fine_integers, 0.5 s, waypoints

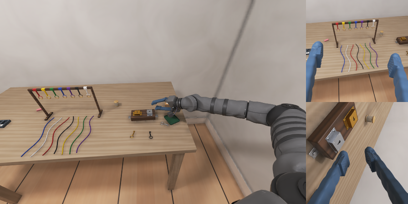R 670 -260 925, 70 55 -46, 20 47 86, 31. L 388 514 1295, 84 -39 -38, -47 -87 -15, 124. Camera 101 -30 1439, 73 -27 -62, -35 -94 0
67008,-26033,92463,7364,21598,11642,3110,38844,51406,129534,23757,-7339,16577,12400

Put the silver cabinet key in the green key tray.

64470,-26486,93137,11531,17820,17671,4372,38853,51401,129533,23765,-7336,16574,12400
